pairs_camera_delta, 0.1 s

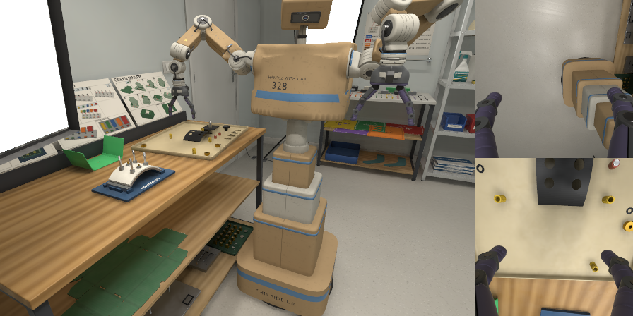R -286 -222 1403, 2 93 38, 94 11 -32, 118, tips 0 -68 146, 0 67 147. L 415 -113 783, 2 92 38, -90 -15 41, 126, tips 0 75 146, 0 -74 147. Base. Camera 485, -2 -93 -38

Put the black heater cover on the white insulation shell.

R: position x=+0 y=+0 z=+0 grip=+1 thumb thumb_x=+0 thumb_y=+0 thumb_z=+0 index index_x=+0 index_y=+0 index_z=+0 | L: position x=+1 y=+0 z=+0 | base forward=-53 left=+0 turn_left=+0.0
